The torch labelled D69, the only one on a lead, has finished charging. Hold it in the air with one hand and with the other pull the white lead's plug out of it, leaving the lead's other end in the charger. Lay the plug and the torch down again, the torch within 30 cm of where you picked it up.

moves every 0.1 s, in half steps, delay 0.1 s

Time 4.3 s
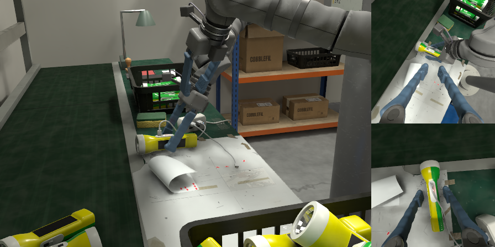C521 R482612501448584483469500595055e547529584 L501568482472587541584502554028e596533428

R500500500500500500460
R500500500500500500460
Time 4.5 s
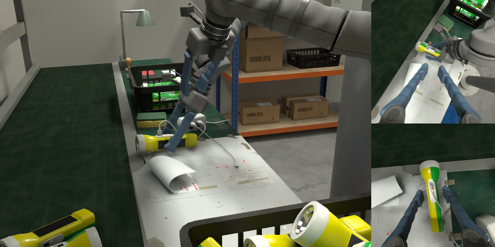C521 R482612501449584483469500595052e547529584 L501568482472587541584502554028e596533428

R500500500500500500471
hold
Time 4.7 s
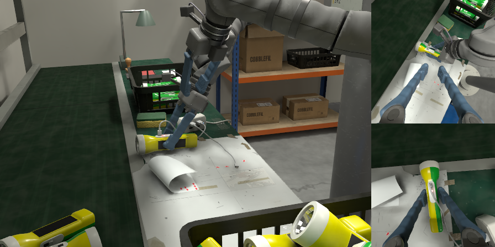C521 R482612501448584483469500595027e547529584 L501568482472587541584502554028e596533428

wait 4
R501488503 L494500515
R506474507500498500500 L488500532501500498500
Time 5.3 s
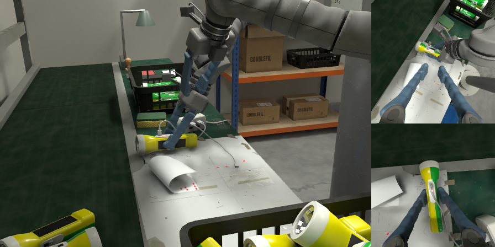C521 R482612501448584483469500595027e547529584 L501568482472587541584502554028e596533428

R511454511500492500500 L476500557
R517440517500484500500 L468500574
